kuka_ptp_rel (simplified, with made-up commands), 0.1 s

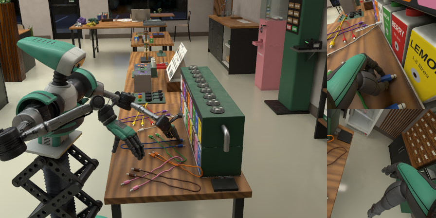R joints 108 84 -80 123 -107 81 -131, 472 -329 263, 1 0 -100, 99 -17 1, 96, tips 15 -12 123, 21 106 124, 4 106 125, -13 107 122, -28 104 102. L joints 61 39 -66 87 20 -108 155, 576 310 15, 45 16 -88, 30 -95 -2, 4, tips 17 -32 125, 17 -58 125, 6 -43 73, -10 -40 65, -21 -39 59. Torso joints 230. Base. Camera 823 -1428 875, -18 92 -36, 98 18 -2

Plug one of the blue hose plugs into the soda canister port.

L: GRIP(0.0)
L: SET_thumb({thumb_x 0.2, thumb_y 0.9, thumb_z 0.6})
L: SET_middle({middle_x 0.0, middle_y -0.1, middle_z -0.9})
L: SET_ring({ring_x 0.0, ring_y 0.0, ring_z -1.0})
